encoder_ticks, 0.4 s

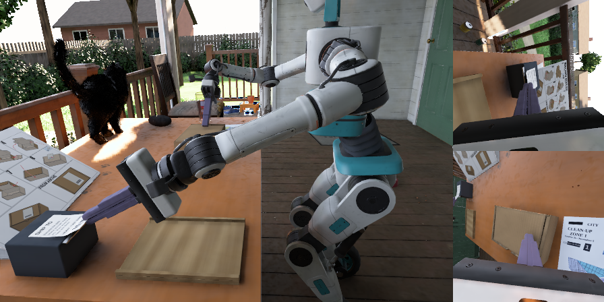R joints 65 24 -58 79 -91 78 -141, 533 -2 85, -1 60 -80, 11 -79 -60, 0. L joints 119 95 -138 73 -37 12 -145, 525 717 99, 87 17 -46, 45 7 89, 0. Torso joints 274. Base. Camera 126 1146 413, 25 -90 -35, -97 -25 -5
2786,2323,1387,2948,1014,2937,442,0,3398,3131,473,2881,1629,2188,398,0,274,0,0,2048

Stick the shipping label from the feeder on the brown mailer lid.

2781,2316,1378,2938,1004,2935,440,0,3220,3195,771,2982,1236,2270,760,0,273,0,0,2048
